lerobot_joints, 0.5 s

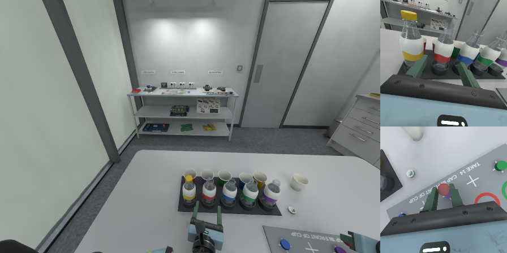R joints 73 79 -80 109 -139 44 61, 490 -466 91, 56 -9 -82, -16 -99 0, 29. L joints 43 16 -75 106 -53 -80 -99, 467 25 106, 98 3 -18, 3 -100 -2, 76. Torso joints 454. Base. Camera 173 23 645, 84 22 -49, 25 -97 0
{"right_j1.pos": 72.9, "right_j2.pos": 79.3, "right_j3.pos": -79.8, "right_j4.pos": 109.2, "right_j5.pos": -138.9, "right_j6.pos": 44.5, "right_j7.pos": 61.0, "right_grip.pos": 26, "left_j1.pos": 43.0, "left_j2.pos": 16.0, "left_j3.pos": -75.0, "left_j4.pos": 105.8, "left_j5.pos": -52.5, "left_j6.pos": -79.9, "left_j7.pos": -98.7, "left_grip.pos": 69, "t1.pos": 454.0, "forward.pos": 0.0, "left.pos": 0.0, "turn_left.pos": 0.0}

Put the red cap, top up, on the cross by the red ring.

{"right_j1.pos": 69.5, "right_j2.pos": 77.0, "right_j3.pos": -77.1, "right_j4.pos": 95.2, "right_j5.pos": -139.2, "right_j6.pos": 46.1, "right_j7.pos": 71.4, "right_grip.pos": 0, "left_j1.pos": 43.0, "left_j2.pos": 16.0, "left_j3.pos": -75.0, "left_j4.pos": 105.8, "left_j5.pos": -52.6, "left_j6.pos": -80.0, "left_j7.pos": -98.7, "left_grip.pos": 69, "t1.pos": 454.1, "forward.pos": 0.0, "left.pos": -0.1, "turn_left.pos": 0.0}
